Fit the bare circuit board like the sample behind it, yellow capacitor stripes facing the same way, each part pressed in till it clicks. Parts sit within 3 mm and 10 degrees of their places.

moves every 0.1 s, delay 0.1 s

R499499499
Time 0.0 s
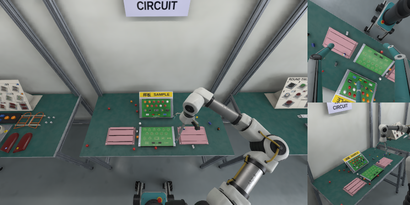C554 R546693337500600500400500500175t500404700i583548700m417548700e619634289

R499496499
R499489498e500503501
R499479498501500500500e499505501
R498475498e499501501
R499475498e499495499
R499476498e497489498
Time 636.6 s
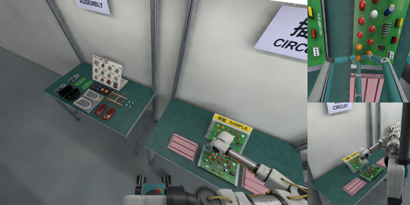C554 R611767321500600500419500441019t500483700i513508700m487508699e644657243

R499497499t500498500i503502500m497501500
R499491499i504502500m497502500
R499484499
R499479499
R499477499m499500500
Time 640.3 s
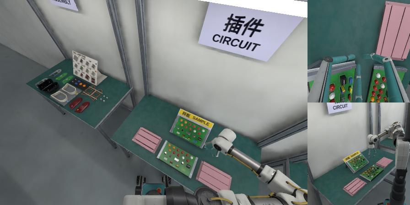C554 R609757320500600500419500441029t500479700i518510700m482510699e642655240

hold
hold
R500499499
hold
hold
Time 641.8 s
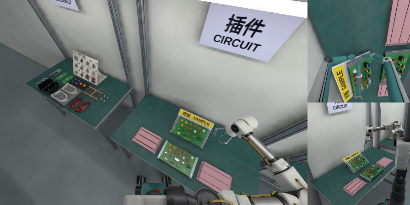C554 R625736342483598509410488458029t500479700i518510700m482510699e643655244

R533529548503510509500
R532535545503510509500
R529541541503510509500e488518548
R525544536503509508500
R520543529503508507500
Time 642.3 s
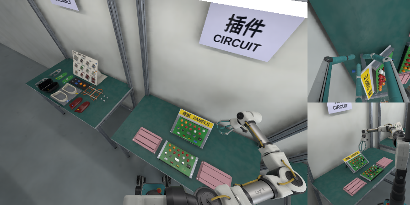C554 R639750363470594516408475471029t500479700i518510700m482510699e640662263

R515539522502507506500
R512528518501505504500
R509514516
R505504511
hold
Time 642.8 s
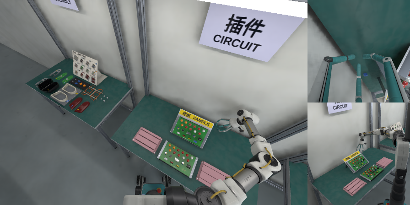C554 R646765375463590521408467478029t500479700i518510700m482510699e633670280

hold
hold
hold
hold
hold
R491500503501501500500
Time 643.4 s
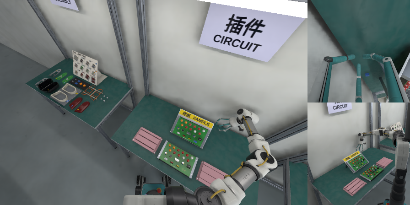C554 R647766376463591521408468479029t500479700i518510700m482510699e632671282

R483503508
R476506513
R473507515
R472508516e490505517
R472508516
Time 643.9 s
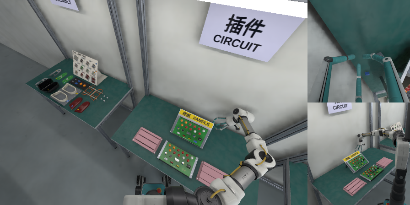C554 R640768381463590522408468479029t500479700i518510700m482510699e631672284

R471505517
R470503516
R469501516
R469500515501499499500
R469499515
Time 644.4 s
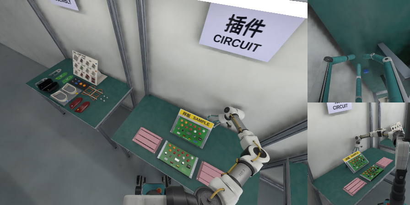C554 R628771388463590522408468479029t500479700i518510700m482510699e628673289

R470499515
R474499512501498500500
R479499509
R487499505
hold
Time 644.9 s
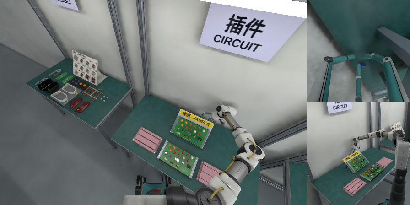C554 R616771395463590522408468477029t500479700i518510700m482510699e625675292

hold
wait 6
R499498498
hold
hold
R494498501500499499500
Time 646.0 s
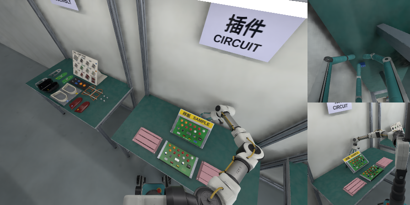C554 R615772395463590522408468476029t500479700i518510700m482510699e625675293

R490498503500498498500
R486497505500497498500e493499511
R486497506500498498500
R485497506499498497500
R484497506498498496500
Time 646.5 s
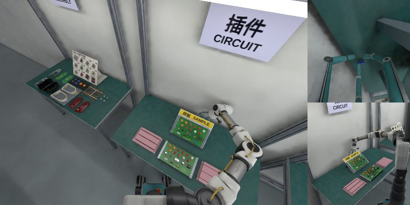C554 R611771397465591521408470474029t500479700i518510700m482510699e624674295

R483498506496497492500
R483498507494496487500
R484500506492496483500
R487502505490497480500
R490503503490497479500
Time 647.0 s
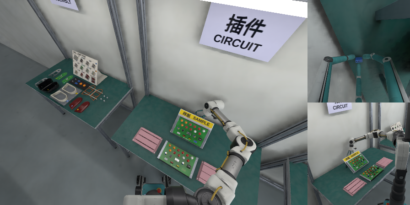C554 R606772400479597511406483471029t500479700i518510700m482510699e619673301

R491504502490497480500
R494502501493498486500
hold
hold
hold
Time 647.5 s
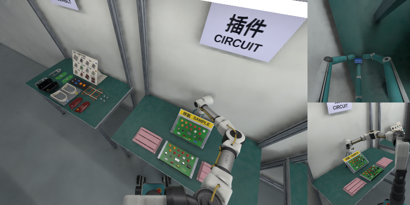C554 R605774400501600500405500469029t500479700i518510700m482510699e610673311

hold
hold
Rt500505500i495497500m504498500
hold
Rt500505500i495497500m504498500
Rt500505500i495497500m504498500
